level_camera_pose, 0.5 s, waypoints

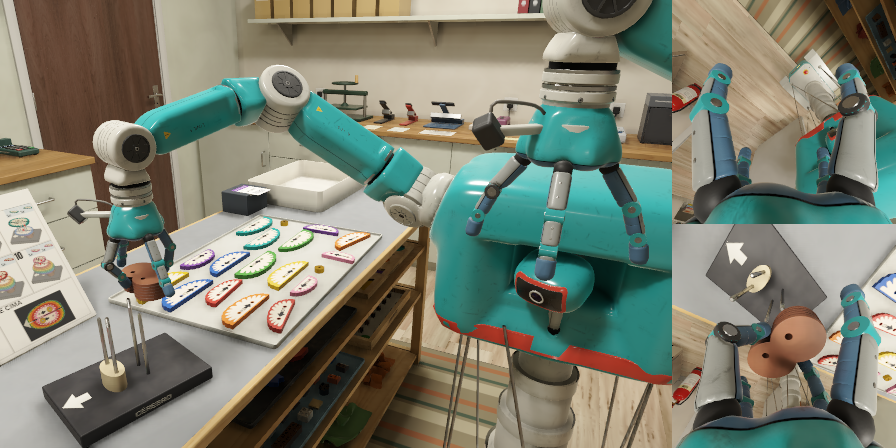R -311 352 705, 0 100 0, 67 0 74, 46, tips 0 -28 122, 77 0 121, 0 32 123, -81 0 120. L 208 172 430, 0 100 0, -90 0 44, 126, tips 0 73 123, 73 0 123, 0 -73 123, -73 0 123. Base. Camera 550, 0 35 94, 100 -1 0
R422588426500600500567500574046t500500500i500500500m500500500r500500500 L552543357500600500410500544126t500500500i500500500m500500500r500500500 B500500500

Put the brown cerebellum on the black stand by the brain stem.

R420593424500600500567500574032t500533480m500453467r496500497
